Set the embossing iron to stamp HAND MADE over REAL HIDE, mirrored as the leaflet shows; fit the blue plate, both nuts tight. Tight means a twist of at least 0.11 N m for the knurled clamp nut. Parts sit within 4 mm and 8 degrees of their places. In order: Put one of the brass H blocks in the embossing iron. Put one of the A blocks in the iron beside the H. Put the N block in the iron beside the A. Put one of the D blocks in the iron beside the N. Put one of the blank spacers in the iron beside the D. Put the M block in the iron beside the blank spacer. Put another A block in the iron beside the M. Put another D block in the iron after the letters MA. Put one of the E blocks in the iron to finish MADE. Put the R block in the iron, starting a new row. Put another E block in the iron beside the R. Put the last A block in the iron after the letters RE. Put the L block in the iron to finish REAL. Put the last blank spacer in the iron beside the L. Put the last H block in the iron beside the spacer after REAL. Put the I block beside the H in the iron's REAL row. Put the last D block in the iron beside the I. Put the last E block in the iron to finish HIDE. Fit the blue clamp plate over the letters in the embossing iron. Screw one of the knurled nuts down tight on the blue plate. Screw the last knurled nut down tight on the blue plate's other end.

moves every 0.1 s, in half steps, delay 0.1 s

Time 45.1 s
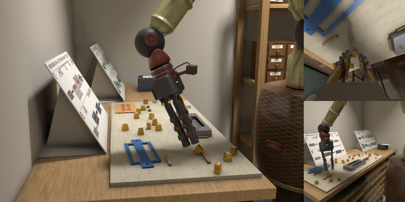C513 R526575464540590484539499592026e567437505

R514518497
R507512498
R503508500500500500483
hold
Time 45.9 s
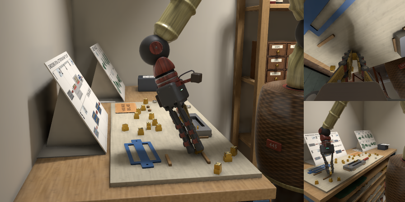C513 R528579463540590484539499592013e566439504

hold
R501496501500500500495
R501486501
R501464501
R505450510505502510500
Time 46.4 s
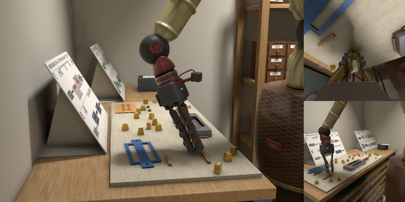C513 R528578463540590484539499592013e566439504

R517450526514510529500
R527464538522516544500
R532478543528516550500
R528492537530516550500
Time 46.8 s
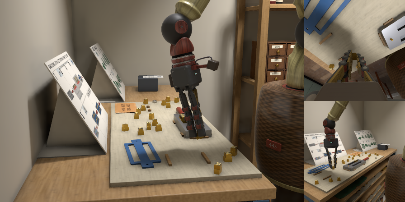C513 R532570469517598491547500588013e580426507

R524498533530516547500
R523500532529516543500
R523498532529514540500
R523500532530514538500
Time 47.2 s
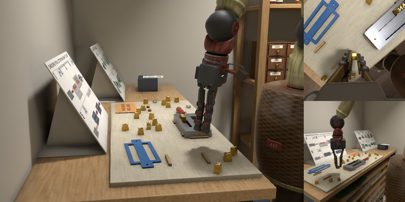C513 R536570476485598512557499582013e597418507

R515518522522510529500
R506540511
R499544504
R499530504
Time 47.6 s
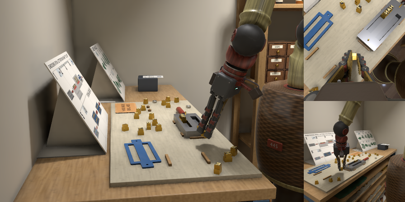C513 R539575479470592525561499579013e602423502

R503512503
hold
hold
hold
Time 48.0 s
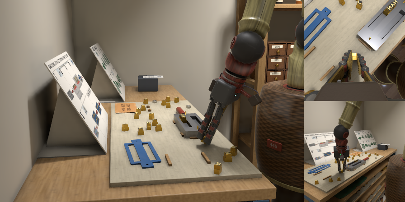C513 R539578479470592525561499579013e600425500

R499498501
R497502503
R496504504500502503500
R497506503
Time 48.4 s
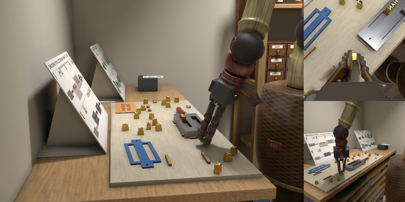C513 R538579479470592525561499579013e600426500

R500504503
R501502501
R500496503
hold
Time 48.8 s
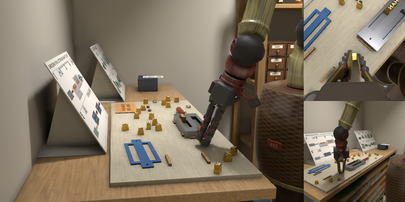C513 R538580479469592525562500579013e600427500

hold
R503498503
hold
hold
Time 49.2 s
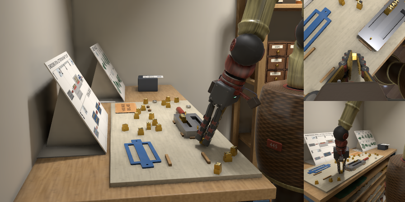C513 R538580479469592525562500579013e600427500

R500498503500500500514
R500498503500500500513
hold
hold
hold
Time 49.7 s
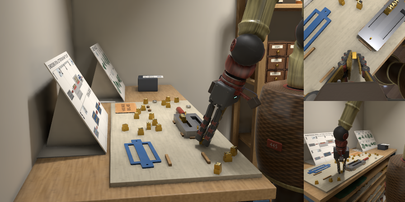C513 R538580479469592525562500579019e600427500

hold
hold
hold
R506480500
R514450494499498499500
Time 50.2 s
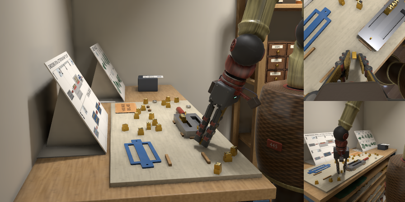C513 R538580479469592525562500579026e600427500

R515436495494498495500
R504448504488500486500
R493468510486502479500
R488480510483500477500
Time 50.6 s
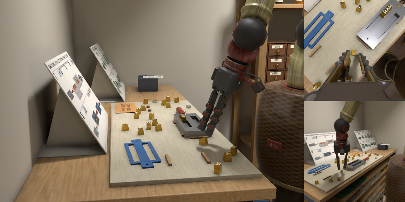C513 R541570479473594521561500579026e604419505

R489490509482500478500
R492496509482500478500
R493504510482500478500
R491512510482500478500
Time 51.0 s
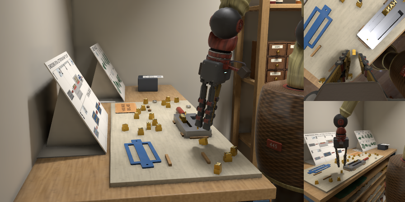C513 R538568480489599510561499579026e599416510

R492512509485500484500
hold
R503498503499500499500
hold
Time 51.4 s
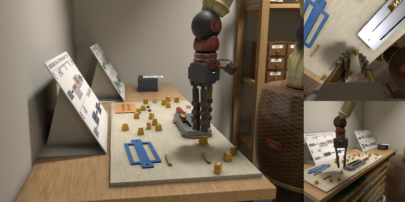C513 R536570481501600500561500579026e593417512

hold
hold
R489504512485502478500
R480508519468502457500
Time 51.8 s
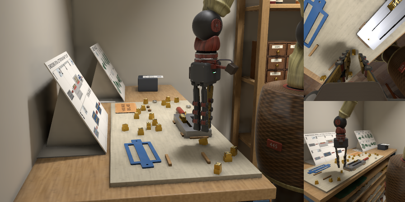C513 R537570481501600500561500579026e593417512

R470512524455500448500
R471512522454500447500
R488518510466500463500
R506528497
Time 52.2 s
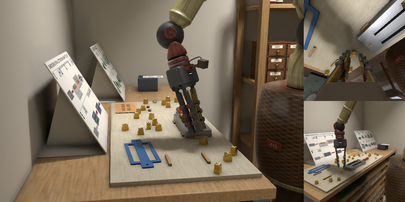C513 R532573484534591475561499579026e572428519

R519526488497500497500
R521520489
R510514493
R506510497499500501483
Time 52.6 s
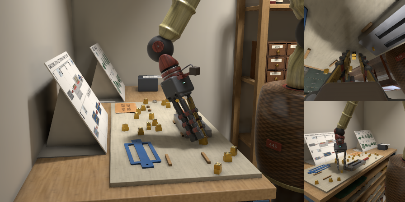C513 R534578483541586470561499579026e566434519

R501504499
hold
hold
hold
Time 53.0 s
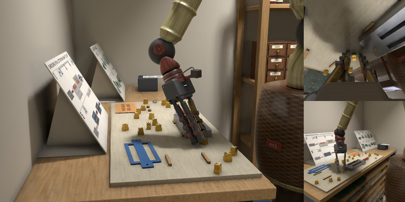C513 R534580483540586469561500579025e566435519

hold
hold
hold
R503498503501500499495
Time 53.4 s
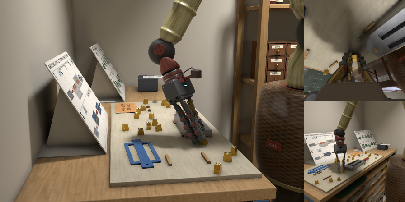C513 R534580482540586469561500579013e566435519

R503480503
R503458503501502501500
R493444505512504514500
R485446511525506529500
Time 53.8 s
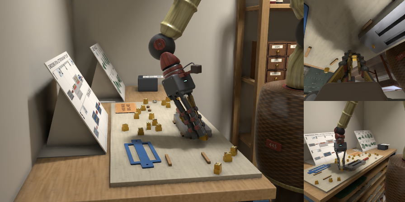C513 R534575483539587470562500578013e568432519

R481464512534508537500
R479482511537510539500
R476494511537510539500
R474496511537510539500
